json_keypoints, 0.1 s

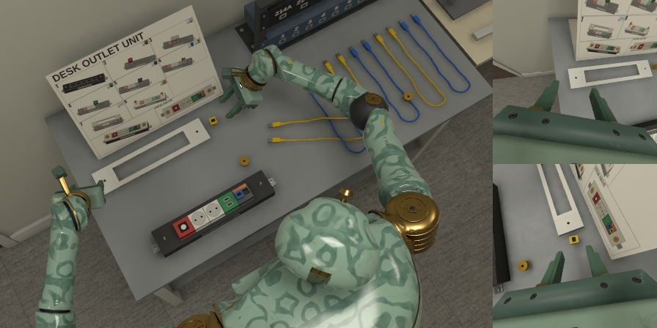R 630 -109 78, 8 59 -80, 99 -14 0, 42. L 577 325 162, 54 -19 -82, -34 -94 -1, 59. Base. Camera 34 164 1430, 29 -16 -94, -50 -86 -1
{"right": {"points": [620.1, -179.9, 174.3, 599.5, -105.1, 77.7, 660.7, -113.6, 77.8]}, "left": {"points": [511.4, 348.1, 259.7, 563.3, 288.1, 161.4, 590.3, 362.2, 162.0]}, "base": [0.0, 0.0, 0.000]}

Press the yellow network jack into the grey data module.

{"right": {"points": [622.1, -150.8, 157.0, 602.5, -75.1, 60.9, 663.6, -84.1, 61.2]}, "left": {"points": [511.3, 348.2, 259.7, 563.2, 288.2, 161.5, 590.2, 362.3, 162.1]}, "base": [0.0, -0.1, 0.000]}
